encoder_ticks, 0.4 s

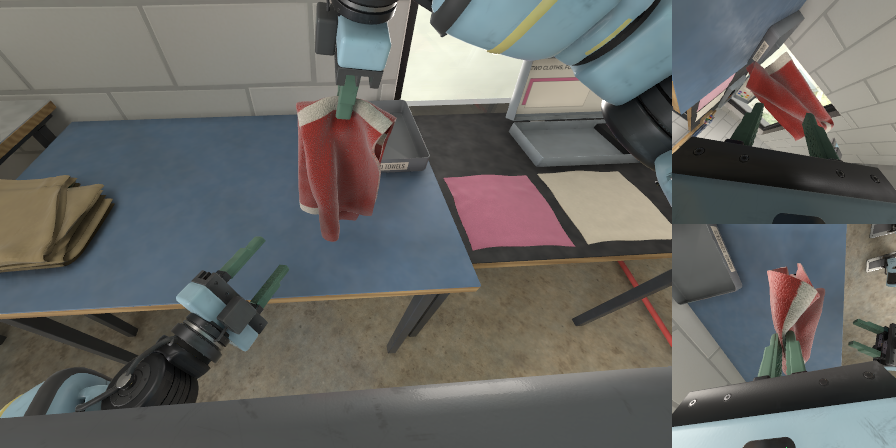R joints 122 18 -70 88 86 -102 -19, 539 -40 1133, 24 11 -97, -97 3 -23, 7. L joints 37 49 -58 142 -39 -41 16, 406 86 959, 84 -54 -3, 32 46 83, 54. Torso joints 425. Base. Head -4 52. Camera 179 -5 1327, 62 -4 -79, -7 -100 0
3440,2248,1252,3050,3024,888,1829,7,2467,2605,1388,3664,1599,1577,2225,54,425,0,0,2048,2004,2638

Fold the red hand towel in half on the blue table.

3459,2247,1248,3040,3038,888,1829,4,2481,2703,1503,3604,1691,1827,2427,51,425,0,0,2048,2003,2636
